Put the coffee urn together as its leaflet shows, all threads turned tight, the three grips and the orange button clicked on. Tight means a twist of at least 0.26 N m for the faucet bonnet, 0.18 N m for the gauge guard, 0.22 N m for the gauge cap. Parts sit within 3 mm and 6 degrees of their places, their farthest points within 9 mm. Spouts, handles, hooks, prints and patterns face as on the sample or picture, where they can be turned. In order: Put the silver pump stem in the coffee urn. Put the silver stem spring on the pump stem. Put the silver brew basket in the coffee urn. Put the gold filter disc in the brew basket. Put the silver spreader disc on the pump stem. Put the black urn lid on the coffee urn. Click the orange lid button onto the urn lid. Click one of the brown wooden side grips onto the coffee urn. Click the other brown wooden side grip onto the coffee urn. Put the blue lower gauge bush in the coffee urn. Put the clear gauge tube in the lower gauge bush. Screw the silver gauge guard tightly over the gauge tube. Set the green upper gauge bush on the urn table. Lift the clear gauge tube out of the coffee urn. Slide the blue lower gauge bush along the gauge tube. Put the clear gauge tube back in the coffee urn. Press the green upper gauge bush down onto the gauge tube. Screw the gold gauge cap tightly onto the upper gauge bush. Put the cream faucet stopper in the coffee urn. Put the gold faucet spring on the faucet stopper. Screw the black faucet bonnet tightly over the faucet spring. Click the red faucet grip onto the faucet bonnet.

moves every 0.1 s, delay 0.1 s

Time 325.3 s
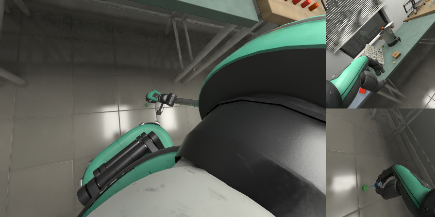C567 R541702311505600501415504552008t514534624i523560626m507555625r490543556l478542551e592579274 L383481258504597526480526405020t515470624i524436626m507436625r490460566l479461559e389515193 E458556

R490478505499500503500
R492482504499500503500
R494487503
R497493501500500501500
R499497500500500501500
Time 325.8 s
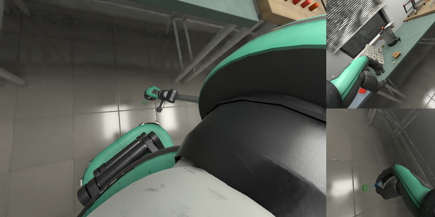C567 R537692313501600500415501552008t514535624i523559626m506555625r490543556l478542551e597574275 L383481258504597526480526405020t515470624i524436626m507436625r490460566l479461559e389515193 E458556

R500499500
hold
hold
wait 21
R499497501 L501496499
R498490502501500500500e499492498 L502489498e503492503
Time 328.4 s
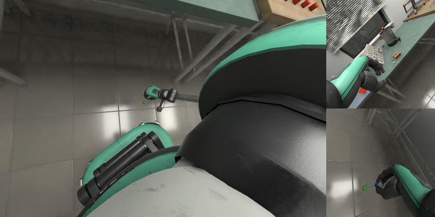C567 R536691313500600500415500552008t514535624i523559626m506555625r490543556l478542551e598574275 L383481258504597526480526405020t515470624i524436626m507436625r490460566l479461559e389515193 E458556

R498482503e498483498 L503479497501500501500e506483503
R498473503501500501500e498475499 L504471496e508474502
R500470501e500473499 L502469497e508471502
R500472500e501473499 L500473500e508471501
R500477499e499476500 L500477501e508474499
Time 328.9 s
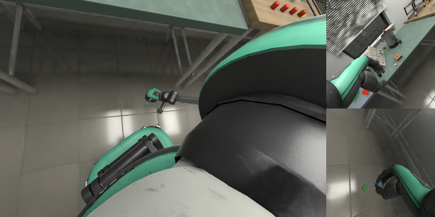C567 R531693319499600501414498551008t514535624i523559626m506555625r490543556l478542551e594577281 L380481259503596527482527405020t515470624i524436626m507436625r490460566l479461559e390517197 E458556

R500481499e496478500 L499482500500500500500e507479497
R500480499e496477500 L500480500e507478498
R501479499e496476500 L500480501e507476498
R502480499e495476500 L500481501e507476498
R502480498e495476500 L498482501499500500500e507477498
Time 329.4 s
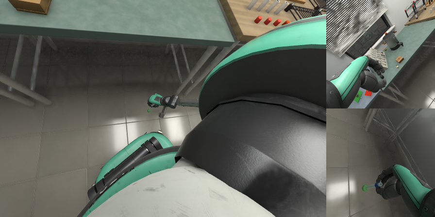C566 R525697325499600501413499549008t514535624i523559626m506555625r490543556l478542551e588581288 L375485263503596527483527405020t515470624i524436626m507436625r490460566l479461559e390520200 E458556

R502483498499500499500e492478500 L498485502e507479499
R502490497e489482501 L498491503e506485499
R502497497 L498499503499500499500e504495500
R502501498
L499502501
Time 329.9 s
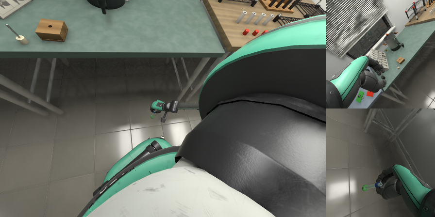C565 R520705329500600500413500548008t514535624i523559626m506555625r490543556l478542551e578585294 L370493268503597526484526405020t515470624i524436626m507436625r490460566l479461559e389525203 E458556

hold
hold
hold
hold
R495492501
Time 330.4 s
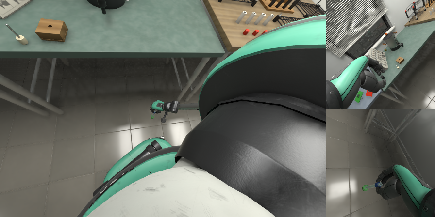C565 R521705329500600500412500548008t514535624i523559626m506555625r490543556l478542551e579585294 L370494268504597525484526405020t515470624i524436626m507436625r490460566l479461559e389525204 E458556

R490483502
R484473503
R480467503
R476463504
R476463504
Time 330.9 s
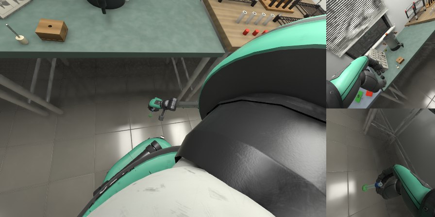C565 R515695330500600500412500548008t514535624i523559626m506555625r490543556l478542551e584582293 L370494268504597525484526405020t515470624i524436626m507436625r490460566l479461559e389525204 E458556

R476463504
R477463504
R476463504
R477463503
R476463504
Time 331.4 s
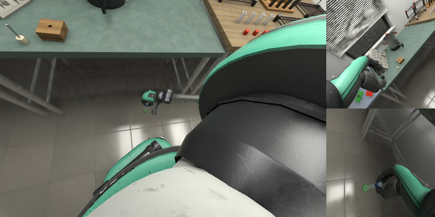C565 R504677332500600500412500548008t514535624i523559626m506555625r490543556l478542551e588578295 L370494268504597525484526405020t515470624i524436626m507436625r490460566l479461559e389525203 E458556

R477463504
R476463504
R477463502
R478462500500502500500
R480461498500503500500e497501502
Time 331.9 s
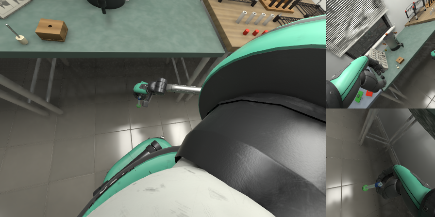C565 R492658333500600500412500548008t514535624i523559626m506555625r490543556l478542551e588575299 L370494268504597525484526405020t515470624i524436626m507436625r490460566l479461559e389525203 E458556

R481461496500503500500e496503502
R481461496500503500500e495503504
R481461496500503500500e492503505
R480460497500503500500e489504506
R480461496499503500500e487505506
